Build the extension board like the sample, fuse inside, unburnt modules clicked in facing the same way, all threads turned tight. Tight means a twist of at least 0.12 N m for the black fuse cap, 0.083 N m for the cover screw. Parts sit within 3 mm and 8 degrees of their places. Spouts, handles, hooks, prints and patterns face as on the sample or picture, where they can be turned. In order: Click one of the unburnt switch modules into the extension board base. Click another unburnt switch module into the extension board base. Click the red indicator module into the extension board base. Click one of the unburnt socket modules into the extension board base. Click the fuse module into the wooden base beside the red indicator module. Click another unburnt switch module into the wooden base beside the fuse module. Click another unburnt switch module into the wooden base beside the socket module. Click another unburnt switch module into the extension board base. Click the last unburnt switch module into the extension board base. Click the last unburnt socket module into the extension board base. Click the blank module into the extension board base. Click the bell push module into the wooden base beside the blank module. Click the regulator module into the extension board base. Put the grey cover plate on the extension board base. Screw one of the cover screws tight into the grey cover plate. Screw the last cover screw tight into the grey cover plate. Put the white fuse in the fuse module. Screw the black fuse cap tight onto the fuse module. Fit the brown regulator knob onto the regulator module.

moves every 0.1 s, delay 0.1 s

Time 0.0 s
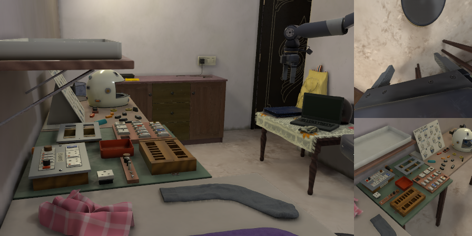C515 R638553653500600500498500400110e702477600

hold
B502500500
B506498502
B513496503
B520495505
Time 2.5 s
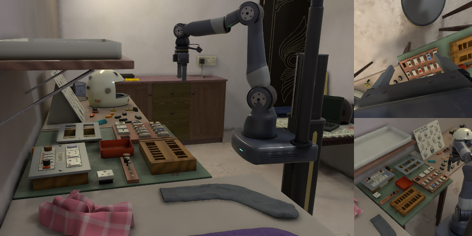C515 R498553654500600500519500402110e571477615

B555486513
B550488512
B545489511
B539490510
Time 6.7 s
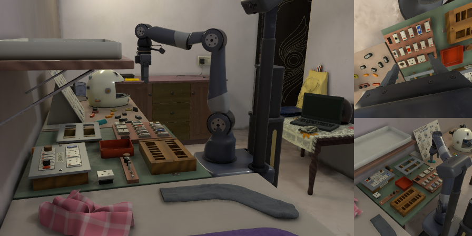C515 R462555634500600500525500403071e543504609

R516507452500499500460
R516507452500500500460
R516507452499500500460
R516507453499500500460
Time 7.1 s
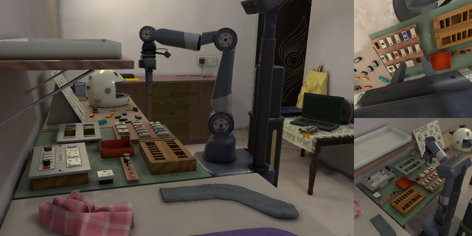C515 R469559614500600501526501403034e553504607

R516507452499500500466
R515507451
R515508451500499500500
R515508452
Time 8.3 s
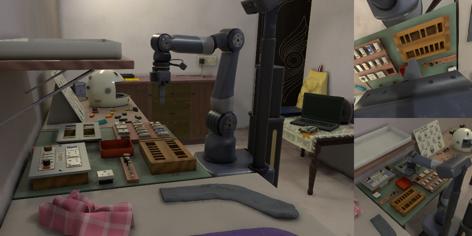C515 R485566567500600501527501404000e557504611

hold
R500500501
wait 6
R500500501
hold
hold
hold
R500504501e500506500
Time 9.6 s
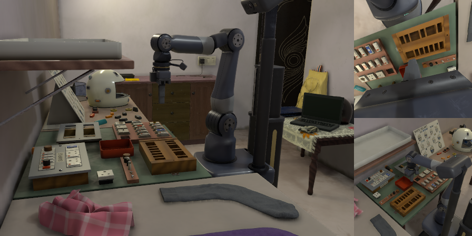C515 R485566567500600500526500404000e557504611

R500512501e500513500
R500519501e500519500
R500524500e500521500
R500526500e500521500
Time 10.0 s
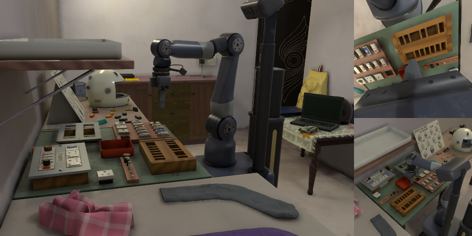C515 R485574567500600500526500404000e557511611

R500523501e500520500
R500518501e500520500
R500519501e500521500
R500519500e500521500
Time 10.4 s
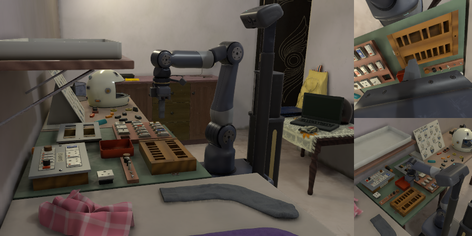C515 R485583567500600500526500404000e557520611

R500515500e500521500
Re500513500
R500501501
R500500501
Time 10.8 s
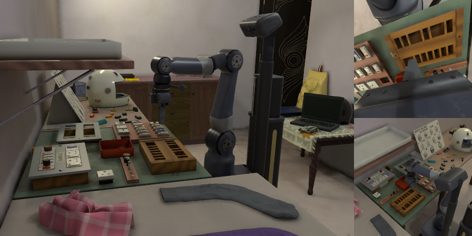C515 R485587567500600500527500404000e557526611

hold
hold
R498502505500500500540
R495503512500502500540
R491505522500509500540
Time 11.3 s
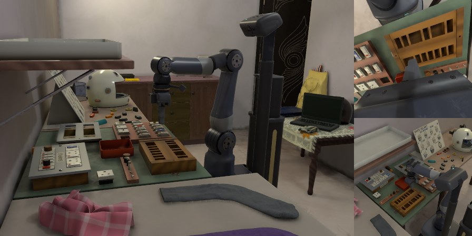C515 R484588569500600500526500403007e557526610

R487508532500517500540
R484510540499526500540
R482512546500533500532
R481512547500535500500
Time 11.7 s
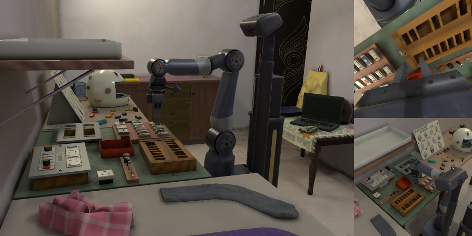C515 R478591583500600499496499400043e558526609

R480512547500535500500
R480512547500536500500
R480513548501537500500
R481513548501536500500
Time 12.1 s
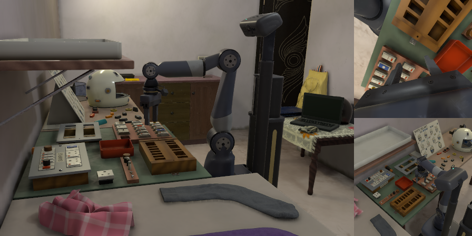C515 R469596603500600498445499416062e551526607

R480512547501535500500
R480512547501535500500
R481512545501533500500
R484511539500525500500
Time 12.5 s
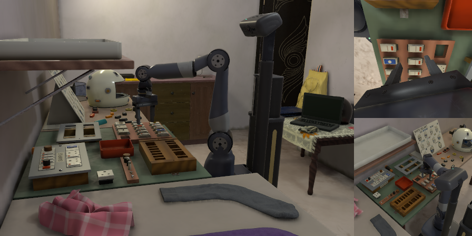C515 R461602624501600499411500455062e540526609

R487509530500514500500
R491507520501506500500
R495506511
hold
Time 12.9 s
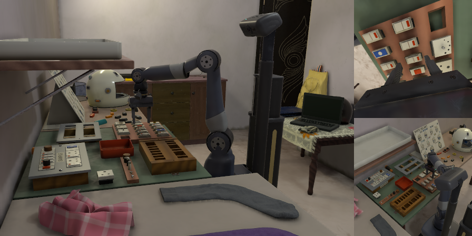C515 R456606635501600499404500473062e534527612

hold
hold
hold
hold
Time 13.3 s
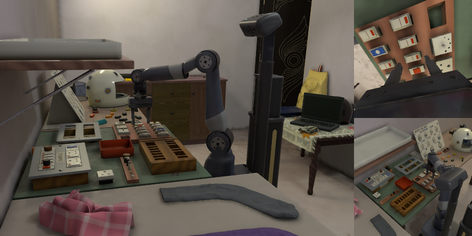C515 R456606635501600499404500473062e534527612

hold
hold
hold
R501500500
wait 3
R500505499
R501510498
R501514498
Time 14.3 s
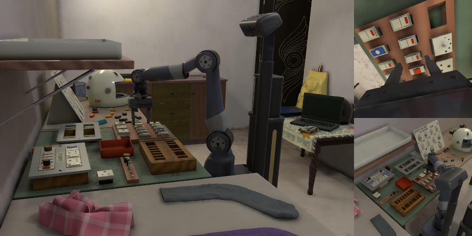C515 R456608635501600499404500473062e533527612

R501516499500500501500
R501514500
R500509500
R500504500
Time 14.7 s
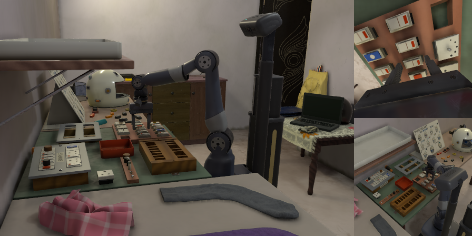C515 R456614635500600499404500473062e532528612

hold
R500500500500500500476
R500500500
hold
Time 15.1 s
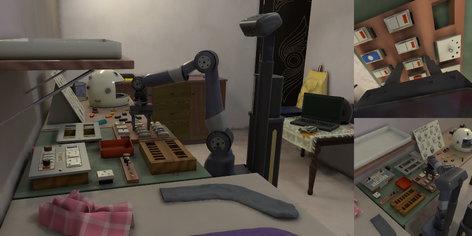C515 R456615635500600499404500473055e532528612

hold
hold
hold
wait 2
R501494500
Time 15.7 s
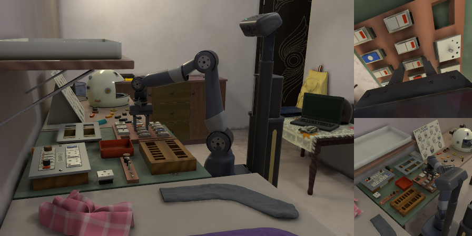C515 R456615635500600499404500473047e532528612

R501487500
R500481500
R501478498
R503479489
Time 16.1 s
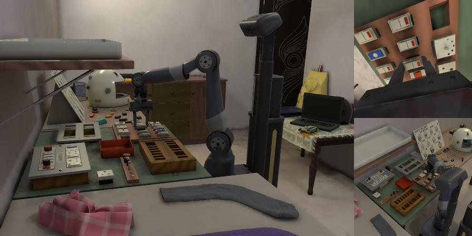C515 R456607634500600499404500473047e535527612

R506483477
R510489463
R514494453
R515497448
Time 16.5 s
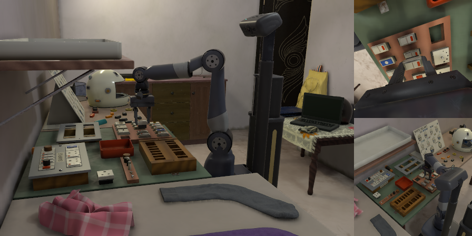C515 R460602620500600500404500473047e542526608

R515498447
R514498446
R514498447
R515498447499499500500
